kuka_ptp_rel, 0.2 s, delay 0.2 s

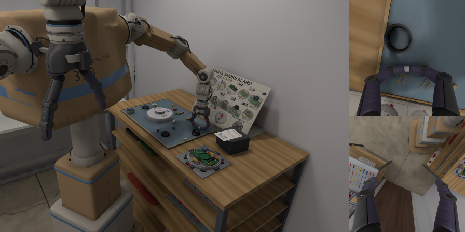R joints 151 41 -115 121 -84 46 73, 291 -287 464, 0 0 -100, 0 100 0, 126, tips 0 -74 146, 0 74 147. L joints 37 67 -73 68 -52 -5 79, 265 563 6, 0 0 -100, -99 12 0, 6, tips 0 12 129, 0 -11 130. Torso joints 679. Base. Camera 657 -624 707, -37 81 -45, 90 44 5

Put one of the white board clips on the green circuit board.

L: PTP_REL {A1 -0.48, A2 1.56, A3 0.13, A4 2.20, A5 0.78, A6 -0.04, A7 -0.81}
L: GRIP(0.0)
